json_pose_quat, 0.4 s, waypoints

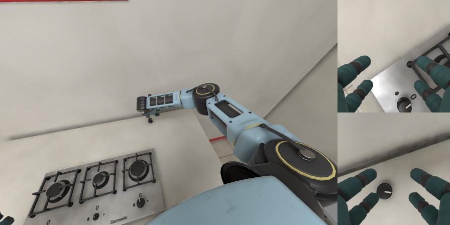R 637 -192 95, 44 -31 -84, -56 -83 1, 42, tips 19 -29 131, 19 29 131, -19 29 131, -19 -29 131. L 360 490 136, 38 32 -87, 64 -76 0, 58, tips 19 37 131, 19 -37 131, -19 -37 131, -19 37 131. Base. Camera 123 -36 669, 59 -33 -74, -48 -87 0
{"right": {"position": [0.637, -0.192, 0.095], "rotation": [0.086, 0.919, -0.280, 0.265], "gripper": 0.042, "thumb": [0.019, -0.029, 0.131], "index": [0.019, 0.029, 0.131], "middle": [-0.019, 0.029, 0.131], "ring": [-0.019, -0.029, 0.131]}, "left": {"position": [0.360, 0.490, 0.136], "rotation": [0.090, -0.907, -0.331, -0.243], "gripper": 0.058, "thumb": [0.019, 0.037, 0.131], "index": [0.019, -0.037, 0.131], "middle": [-0.019, -0.037, 0.131], "ring": [-0.019, 0.037, 0.131]}, "base": [0.000, 0.000, 0.000]}

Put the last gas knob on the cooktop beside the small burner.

{"right": {"position": [0.653, -0.176, 0.090], "rotation": [0.085, 0.915, -0.285, 0.272], "thumb": [0.019, -0.029, 0.130], "ring": [-0.019, -0.029, 0.130]}, "left": {"position": [0.360, 0.489, 0.136], "rotation": [0.090, -0.908, -0.330, -0.243], "thumb": [0.019, 0.037, 0.132], "middle": [-0.019, -0.038, 0.131]}}
